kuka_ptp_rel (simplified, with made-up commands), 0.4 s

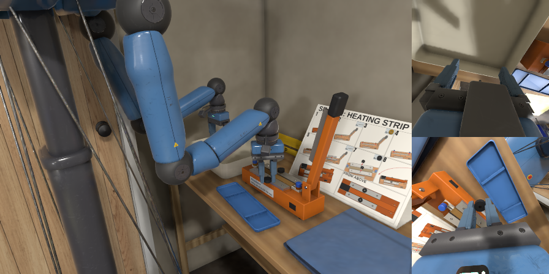R joints 2 -2 114 0 -112 -57, 411 -227 894, 0 -1 -100, -82 57 0, 24. L joints -12 10 103 0 -113 12, 478 134 913, 0 0 -100, 0 -100 0, 94. Torso joints 733. Base. Camera -166 -844 1347, 48 81 -34, 84 -53 -8

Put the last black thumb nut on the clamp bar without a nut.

R: PTP_REL {A1 -7.33, A2 7.91, A3 -7.70, A4 -0.15, A5 -0.09, A6 -2.00}
R: GRIP(14.6)
L: PTP_REL {A1 -0.07, A2 -0.05, A3 0.12, A4 -0.03, A5 -0.05, A6 0.05}
